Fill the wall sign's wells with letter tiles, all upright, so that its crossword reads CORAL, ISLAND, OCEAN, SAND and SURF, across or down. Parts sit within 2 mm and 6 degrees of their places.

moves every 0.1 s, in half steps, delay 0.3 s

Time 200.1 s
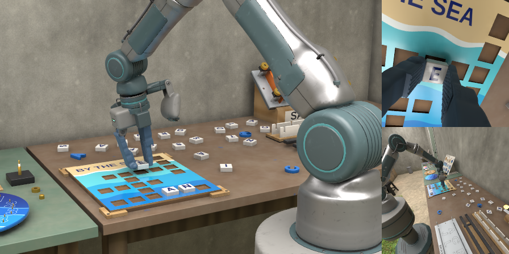C515 R470627622517598509586481547028e513507562

R502508499
R502506499
R502504499
R502502499
hold
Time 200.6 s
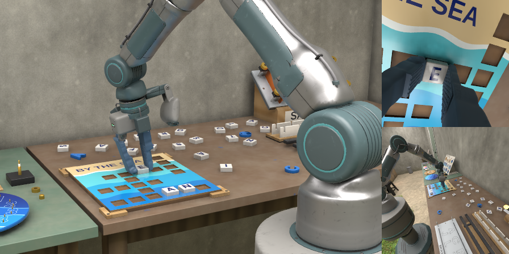C515 R470630622517598509586481547028e512508562

hold
R502500499
R502498499499500498510
R502498499499500498504
hold
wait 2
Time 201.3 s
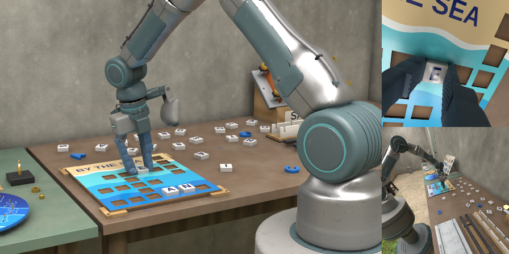C515 R470630622517598508586482547028e512508563

hold
R501472497
R501448497
R501454497
hold
R500498500500500500500
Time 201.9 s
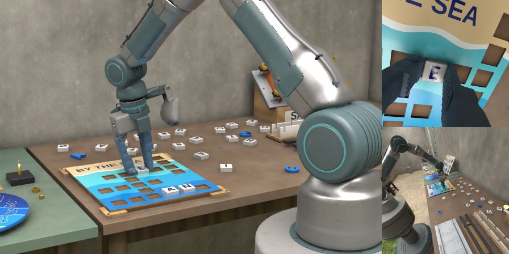C515 R470626622517598508586481547032e514506561

hold
hold
B504494500
B511484500
R503500503 B518472500
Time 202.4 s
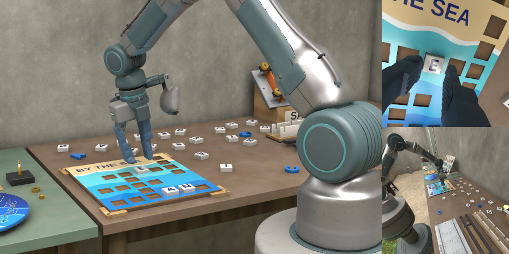C515 R470622622517598508586481547032e514505560

B525463499
B530455499
B533451499
B534448499
B534449499
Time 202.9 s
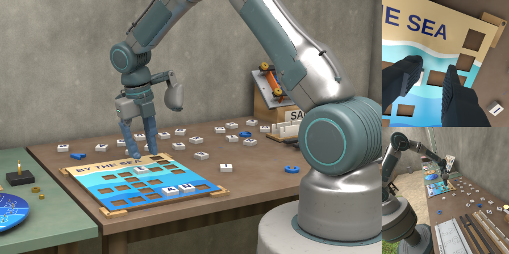C515 R474622637517598508586481547032e519505579

B532452500
B528458500
B523466499
B516476499
B508488500
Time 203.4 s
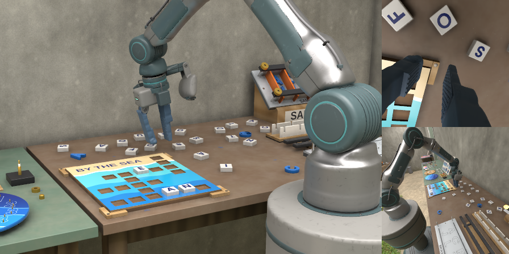C515 R482622669517598508586481547032e526505609

hold
hold
hold
hold
R524502505501512502505
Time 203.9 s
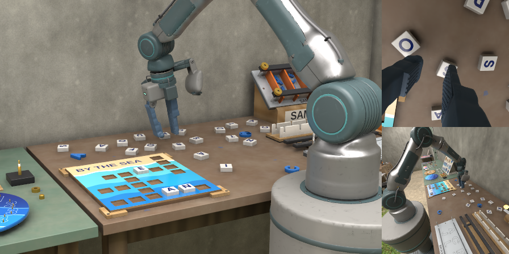C515 R484622678517598508586481547032e528505617

R543506508501522502500
R543510508501520502500
R528510505501514502500
R516506502500508500500
hold
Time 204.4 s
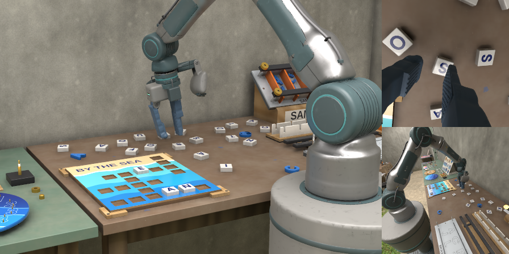C515 R489623679517598507590482540036e530504618

hold
hold
R498508496
R498520496
R501526497500498500500
R501524497
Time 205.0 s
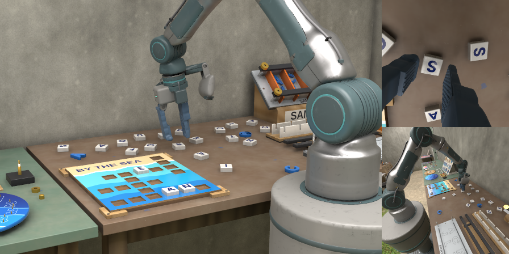C515 R493625680517598506593482533037e532504619

R501516497
R502508499
hold
hold
R501496497500500500463
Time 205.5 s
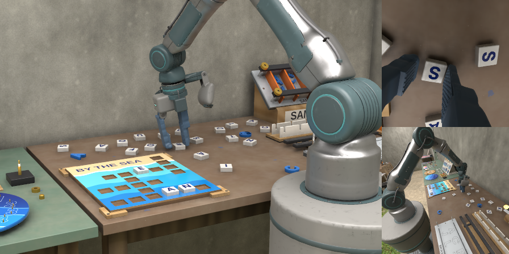C515 R492631680517598506592482534037e530507621

hold
hold
hold
hold
hold
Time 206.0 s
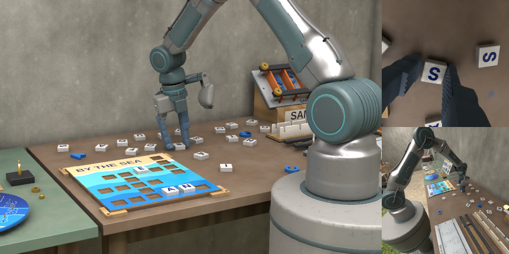C515 R492631680517598506592482534028e530507621

R500484500
R501470497501502502500
R499468487501508502500
R497474473500518500500
R493480449499536498500
R488478427500554500500
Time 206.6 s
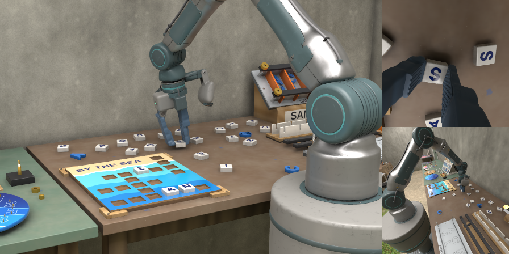C515 R492628680516599506593483533028e531505619

R485478410500566500500
R484478402498570501500
R481484399497572499500
R481488399497574499500
R479492400498576501500
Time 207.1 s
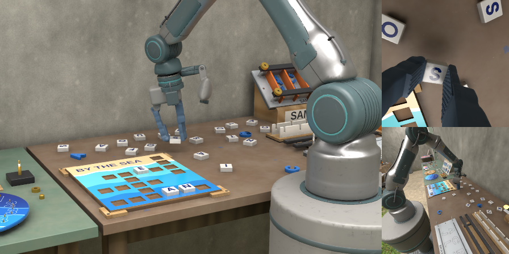C515 R489623662517598499598483489028e532499610

R479494400498576501500
R477494401498576501500
R475496402498574501500
R473496403498574501500
R474498404498574501500
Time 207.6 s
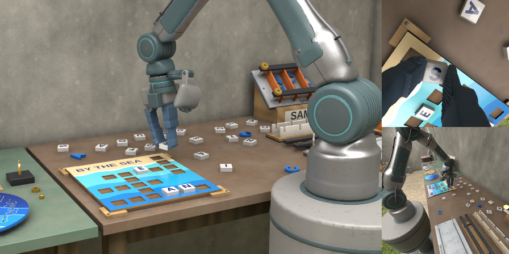C515 R483621636513598488568483429028e532493600

R473498407501576502500
R473500407501576502500
R474502409499574503500
R473502412499574503500
R474502413498574501500
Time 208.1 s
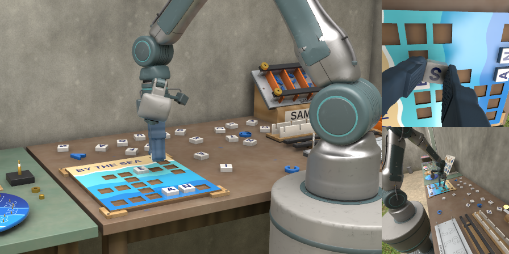C515 R476620610502599484506484402028e534489588

R476504414498574501500
R476506419499572503500
R478506424501566502500
R483510435500556500500
R487512449499546503500
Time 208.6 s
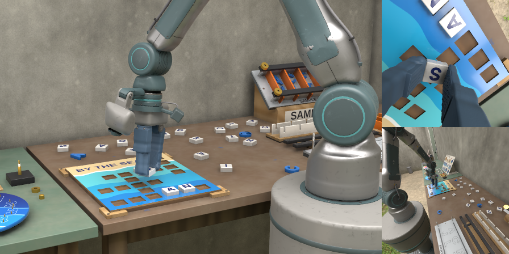C515 R469622587491599486442483421028e535487577

R493510468499532503500
R498504481498518501500
hold
hold
hold
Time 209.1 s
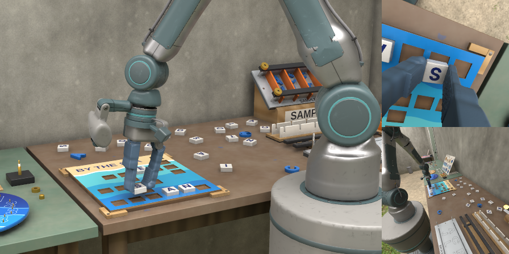C515 R464625573485598492414483452028e533487571

R499502498502500504500
R499508498502500506500
R502510499
R502510499499500503500
R502510499
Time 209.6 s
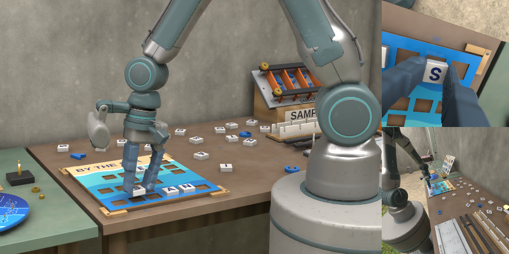C515 R464626572484598492414482453028e532487571

R504508500
R504506500
R502506499
hold
hold
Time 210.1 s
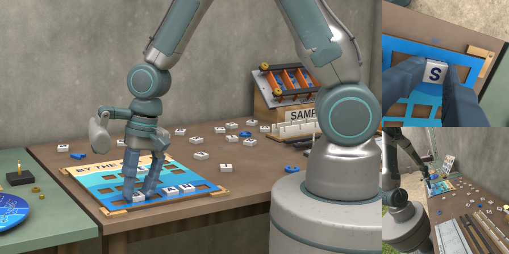C515 R464629572482598492414480453028e530488571

hold
R502498499500500500510
R502498499500500500504
hold
hold
R503500501501500502500
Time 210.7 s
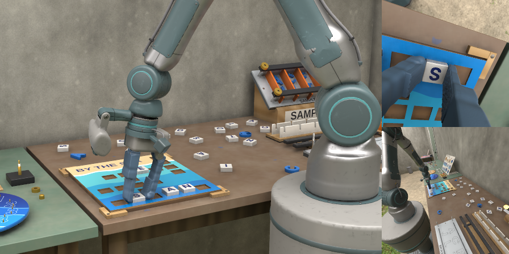C515 R464629572482598492414480453032e530489571

hold
hold
R502484499
R502472504
R504472515500498500500
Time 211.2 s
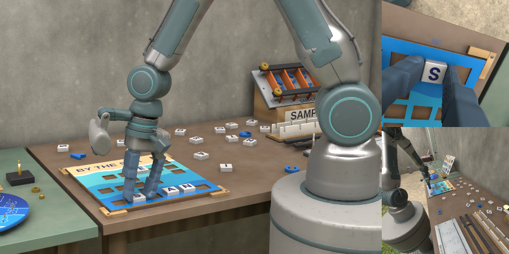C515 R464629572482598492414481453031e530489571

R507482532500494500505
R511484556500490500500
R514482579500486500500
R518482597500482500500
R519488605500482500500
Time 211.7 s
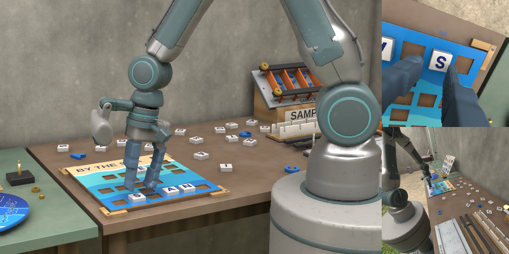C515 R465624579483598491416481450032e534487574

R520492607502480499500
R521492609502480499500
R521494611502480499500
R521494611502482499500
R521496609502482499500
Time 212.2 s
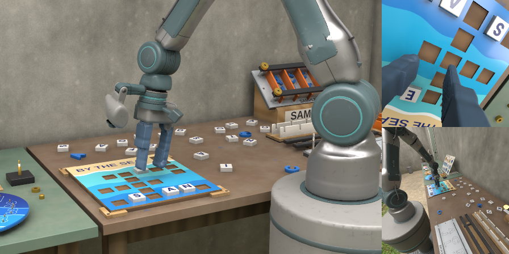C515 R470621607485598488426480436037e536487587

R519496609502480499500
R520498611502480499500
R521498611502480499500
R521500609502480499500
R519502609502482499500
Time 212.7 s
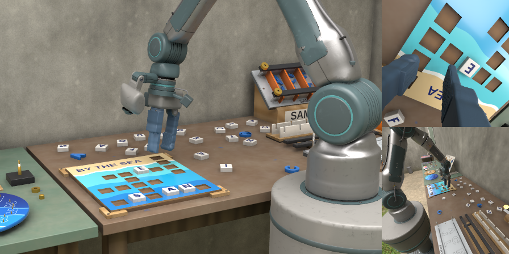C515 R474621634487598486438481424037e536491598

R519504609502482499500
R521504609502480499500
R521504609502480499500
R520504607502480499500
R518506608502482499500
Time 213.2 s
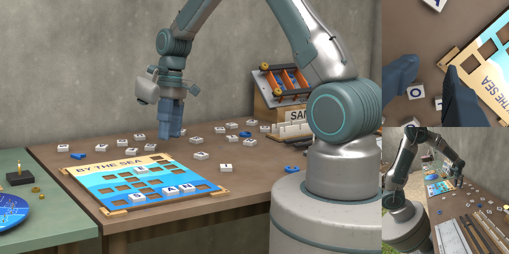C515 R480622667491598483454481413037e535502618

R518506608502482499500
R518506603502482499500
R517506595504482498500
R515506581503486501500
R512504564503488501500
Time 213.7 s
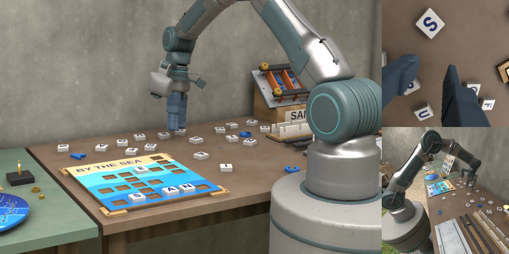C515 R485624696494598482471481406037e534518636

R509500542
R502498521502496499500
R501498506
hold
hold
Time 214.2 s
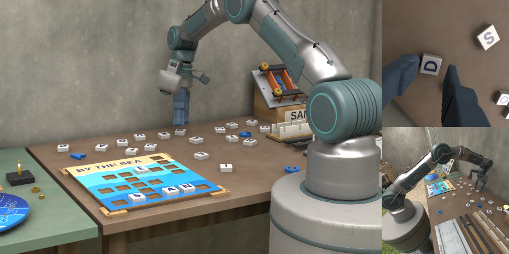C515 R488625712496598482480482404037e534530645

hold
hold
hold
R498498496
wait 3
R498508496500498500500
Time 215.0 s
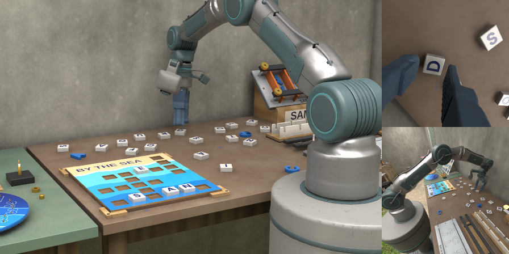C515 R488625712496598483480482404037e534530645

R498518496
R500524496500498500500
R501522497
R501516497
R501508497
hold
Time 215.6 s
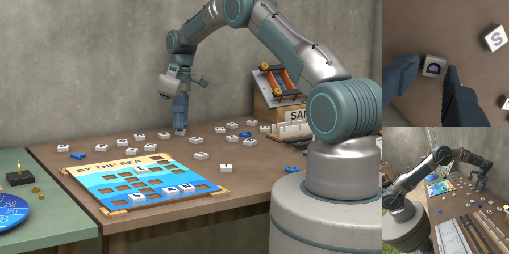C515 R488629712497598483481482403037e533532646

hold
R499496498500500500463
hold
hold
R501498497
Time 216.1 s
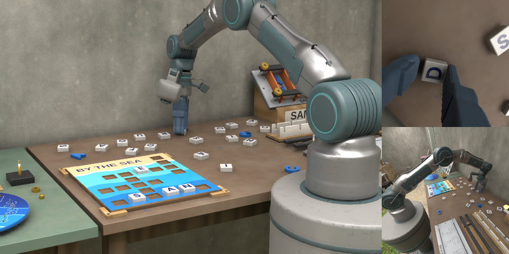C515 R488631712497598483481482403037e533533646

hold
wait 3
R501484497
R500470496
R500468485502498499500
R500476470502494499500
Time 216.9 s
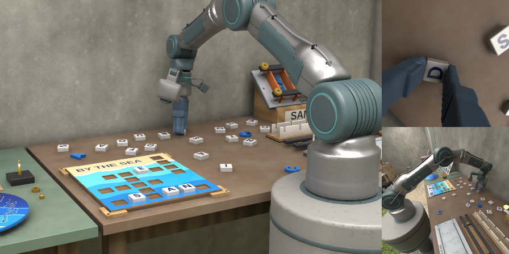C515 R488631712497598482481482403028e533533646

R503482446500490500500
R503484425500486500500
R503484410500482500500
R503482401500480500500
R504484398497478499500
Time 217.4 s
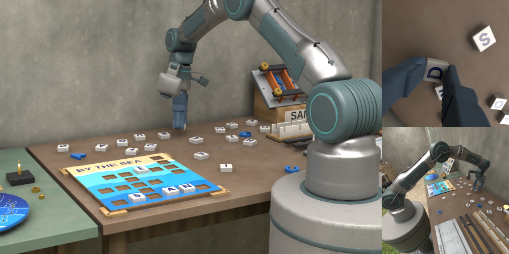C515 R488625704497599483486483402028e534521638

R503486396497478499500
R504488398497478499500
R504488398500480500500
R504490398500480500500
R503492396498478501500
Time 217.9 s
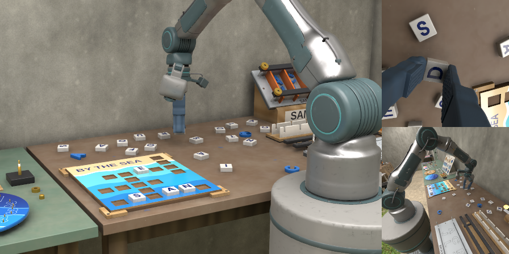C515 R488622678501599483505483402028e535505623

R503494396497478499500
R506496397497480499500
R504500398498480501500
R505504400498480501500
R504506403500480500500
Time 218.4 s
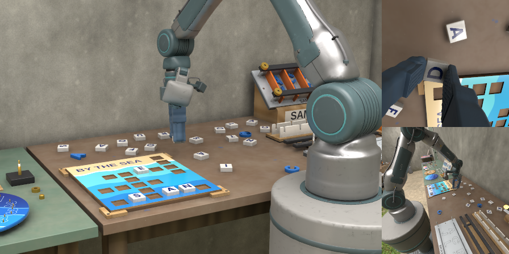C515 R489621650505599484525483405028e537494607

R503508410500480500500
R504510424498484501500
R505512441497488499500
R503510462497492499500
R501504478498496501500
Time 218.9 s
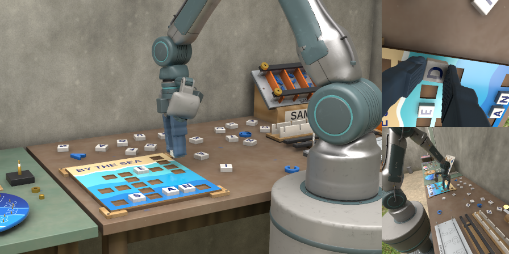C515 R490623624507599485542484411028e537489595

hold
R503498497
R502498499
hold
hold
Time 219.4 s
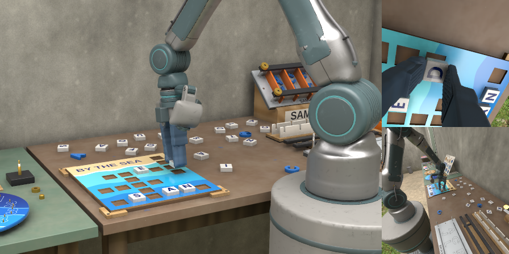C515 R490625617508598484547482413028e536489593

hold
R503498501
R504498500
R504498500
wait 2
R503502501
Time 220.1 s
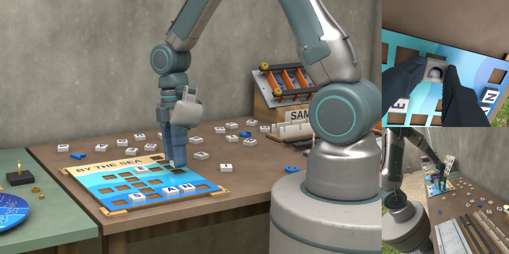C515 R490625617508598484547482413028e536489593

R503508501498498501500
R503512501
R502512499
R502510499
R502508499
R502506499
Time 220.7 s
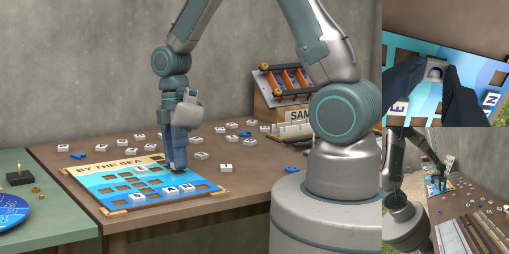C515 R491627617508598483547482414028e535490595

R502506499
hold
hold
R502498499
R502498499500500500510
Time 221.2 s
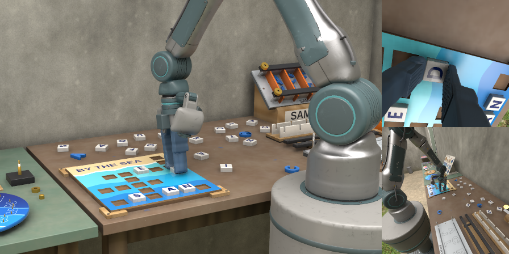C515 R490630617508598484547482414028e534491596

R502496499500500500504
hold
R503500501
hold
hold
R502498499
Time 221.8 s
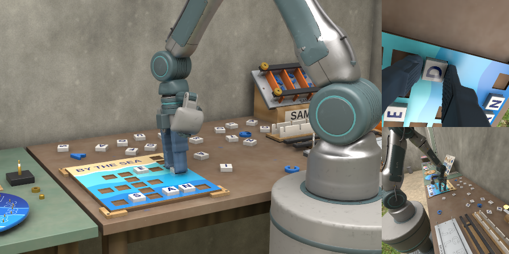C515 R490630617508598484547482414032e534491596

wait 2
R502484499
R503470501
R510472513500498500500
R520484526499492498505
R532486549501486497500
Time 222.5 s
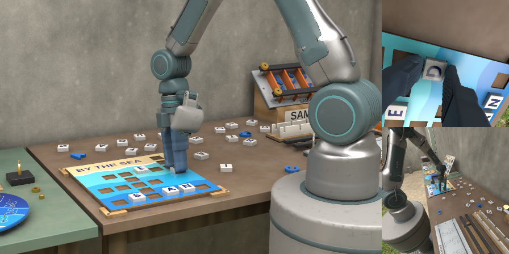C515 R491628617508598484547482414032e534491595

R544482568503482497500
R554482581505478496500
R559484588505474496500
R559486592505474496500
R560486594506474493500
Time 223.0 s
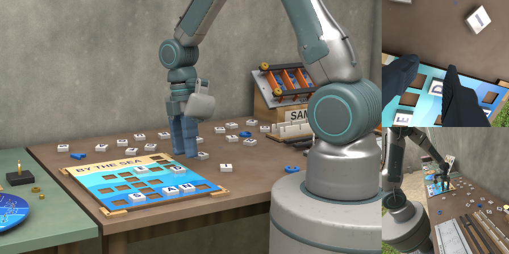C515 R500622632512598486558482421037e540489599

R560488594506474493500
R560490594507474495500
R560490594507474497500
R560490594507472497500
R560492594508472494500
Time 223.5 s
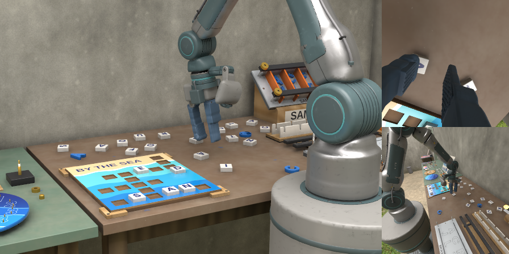C515 R516620657519598494575481436037e546491607

R560494594508474494500
R560496594507474497500
R558496595508474499500
R558496595508472499500
R558496595509472496500
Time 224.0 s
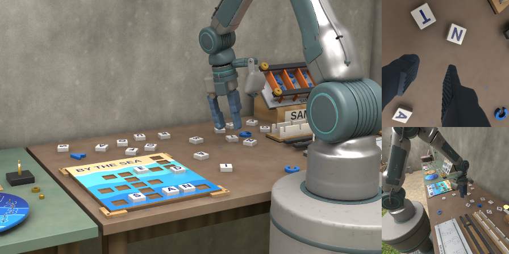C515 R532618683522598504588482455037e552493616

R558500595509474496500
R555502594508474499500
R551508589508474499500
R548512582508476499500
R539518566508482499500
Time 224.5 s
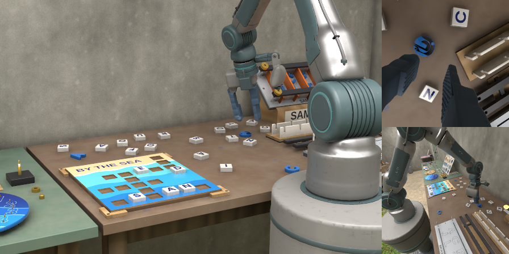C515 R548618708521597514596483477037e558499627

R531522552506486499500
R519518533504490500500
R510508518
R504502505502498499500
R502498499502498499500
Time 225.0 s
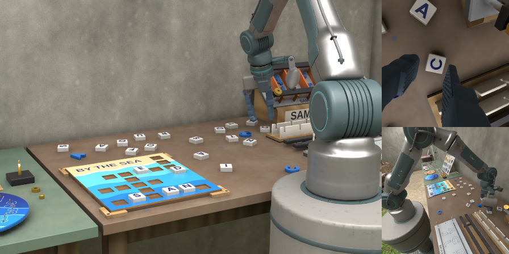C515 R558623725519596521598483492037e562506636

hold
hold
hold
hold
R497496497
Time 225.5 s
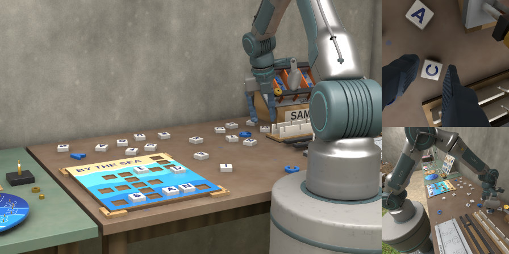C515 R558624726519596523598483493037e563506636

hold
R498496496
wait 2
R501510502
R502520504
R502524506
R502522504
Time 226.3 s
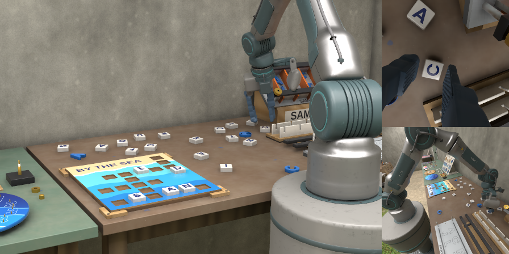C515 R558624726519596523598483493037e562506636

R501516502
R500506500
hold
R501498497
R501498497500500500463
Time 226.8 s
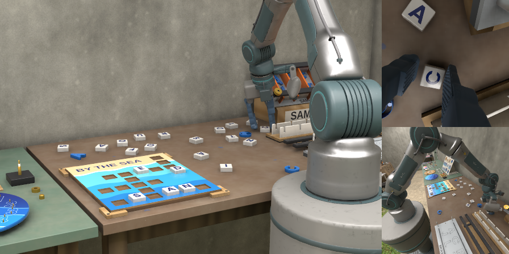C515 R558630728519596523598483493037e562510640

hold
hold
hold
hold
hold
hold
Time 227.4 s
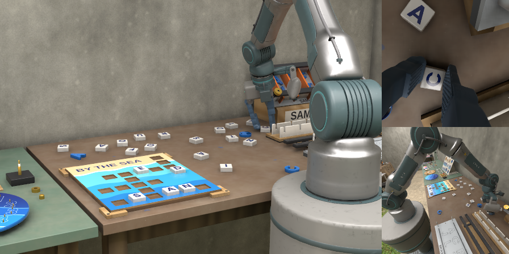C515 R558630728519596522598483493028e562510640

hold
R499482494
R498470490
R493468483500502500500
R483478475500506500500
R466486456500510500500
R449488437500514500500
